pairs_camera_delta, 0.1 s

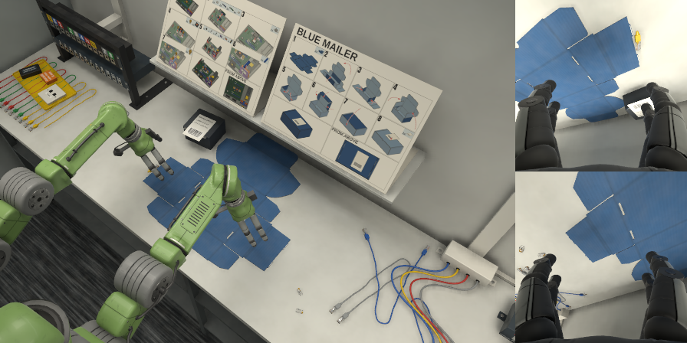R -23 144 1330, 26 49 84, -36 -75 55, 126, tips 18 -74 147, 18 74 147, -18 74 147, -18 -74 147. L -322 -46 1468, 35 44 83, -37 -75 55, 126, tips 18 74 147, 18 -74 147, -18 -74 147, -18 74 147. Base. Camera 2168, 0 -59 -81

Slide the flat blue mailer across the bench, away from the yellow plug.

R: position x=+1 y=+12 z=+16 thumb thumb_x=+0 thumb_y=+0 thumb_z=+0 index index_x=+0 index_y=+0 index_z=+0 middle middle_x=+0 middle_y=+0 middle_z=+0 ring ring_x=+0 ring_y=+0 ring_z=+0 | L: position x=+1 y=+12 z=+17 rotation rx=-0.1 ry=-0.1 rz=+0.0 ring ring_x=+0 ring_y=+0 ring_z=+0 | base forward=+0 left=+0 turn_left=+0.0
